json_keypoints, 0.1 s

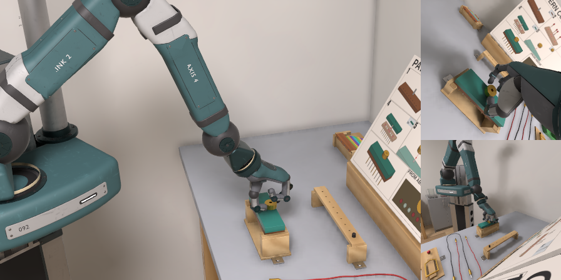R 263 489 77, 0 0 -100, 41 91 0, 15, tips 9 26 107, 27 67 108, 6 45 69. Base. Camera 1064 -380 837, -67 59 -44, 68 73 -6
{"arm": {"points": [262.7, 489.7, 196.5, 255.8, 473.7, 76.5, 269.9, 505.3, 76.5], "thumb": [9.2, 26.2, 106.9], "index": [26.5, 67.1, 107.7], "middle": [6.4, 44.7, 69.3]}, "base": [0.0, 0.0, 0.000]}

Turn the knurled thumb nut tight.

{"arm": {"points": [262.8, 489.6, 196.5, 257.2, 476.6, 76.5, 268.6, 502.1, 76.5], "thumb": [4.2, 31.2, 106.9], "index": [30.5, 62.1, 107.7], "middle": [6.4, 44.7, 68.5]}, "base": [-0.2, 0.0, 0.000]}
